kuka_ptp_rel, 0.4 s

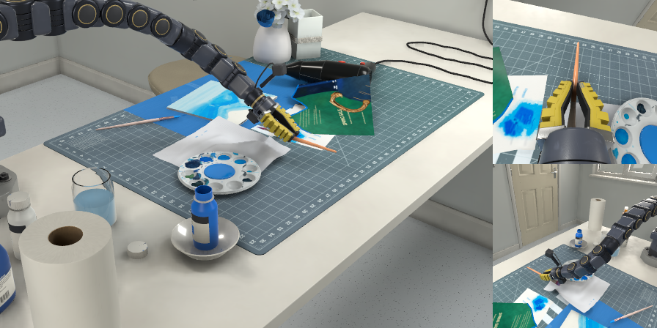R joints 21 31 -4 8 -71 19 -65, 551 -333 58, 11 -83 -54, -99 -13 0, 2. Camera -512 -1106 715, 67 56 -49, 65 -76 1

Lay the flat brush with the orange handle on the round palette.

PTP_REL {A1 0.05, A2 -0.91, A3 -0.15, A4 1.14, A5 -0.66, A6 -0.21, A7 2.10}
GRIP(0.0)
